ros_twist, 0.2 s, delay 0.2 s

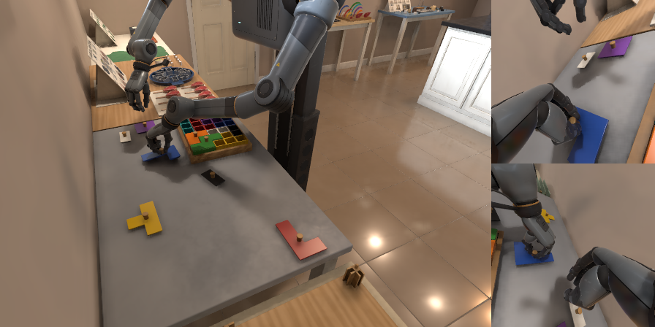R 452 -302 163, 0 0 -100, 87 50 0, 15, tips 16 31 123, 25 62 125, 6 62 125, -13 40 67. L 469 -150 42, 0 -1 -100, -71 71 0, 6, tips 17 -35 123, 24 -56 125, 6 -57 124, -13 -40 62. Base. Camera 801 772 674, -50 -62 -61, -77 63 0

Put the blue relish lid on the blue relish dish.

right_twist: {linear: {x: 0.000, y: 0.000, z: 0.000}, angular: {x: 0.00, y: 0.00, z: 0.00}}
right_gripper: {position: 0.015}
right_thumb: {thumb_x: 0.000, thumb_y: 0.000, thumb_z: 0.000}
right_index: {index_x: 0.000, index_y: 0.000, index_z: 0.000}
right_middle: {middle_x: 0.000, middle_y: 0.000, middle_z: 0.000}
right_ring: {ring_x: 0.000, ring_y: 0.000, ring_z: 0.000}
left_twist: {linear: {x: -0.115, y: -0.009, z: 0.149}, angular: {x: -0.01, y: -0.01, z: -0.58}}
left_gripper: {position: 0.000}
left_thumb: {thumb_x: 0.000, thumb_y: 0.000, thumb_z: 0.000}
left_index: {index_x: 0.000, index_y: 0.000, index_z: 0.000}
left_middle: {middle_x: 0.000, middle_y: 0.005, middle_z: -0.002}
left_ring: {ring_x: 0.000, ring_y: -0.003, ring_z: -0.005}
cmd_vel: {linear: {x: 0.000, y: 0.000}, angular: {z: 0.00}}
